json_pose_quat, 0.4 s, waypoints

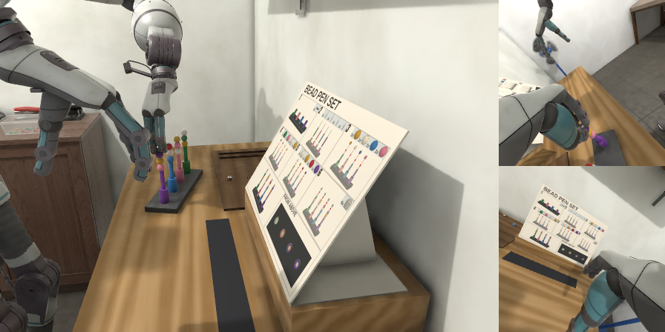R 489 -349 289, 0 0 -100, 100 0 0, 119, tips 21 -14 152, 30 130 154, 6 130 155. L 474 74 178, 1 1 -100, -12 99 0, 0, tips 22 -48 152, 34 -69 154, 9 -67 154. Base. Camera 720 -845 482, -1 93 -37, 100 1 -1
{"right": {"position": [0.489, -0.349, 0.289], "rotation": [0.001, 0.708, 0.707, -0.002], "gripper": 0.119, "thumb": [0.021, -0.014, 0.152], "index": [0.030, 0.130, 0.154], "middle": [0.006, 0.130, 0.155]}, "left": {"position": [0.474, 0.074, 0.178], "rotation": [0.006, -0.059, 0.998, 0.003], "gripper": 0.000, "thumb": [0.022, -0.048, 0.152], "index": [0.034, -0.069, 0.154], "middle": [0.009, -0.067, 0.154]}, "base": [0.000, 0.000, 0.000]}

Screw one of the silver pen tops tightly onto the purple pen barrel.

{"right": {"position": [0.489, -0.349, 0.288]}, "left": {"position": [0.476, 0.072, 0.177], "rotation": [0.000, 0.194, 0.981, 0.001], "thumb": [0.022, -0.056, 0.149], "index": [0.033, -0.064, 0.153], "middle": [0.009, -0.065, 0.153]}}
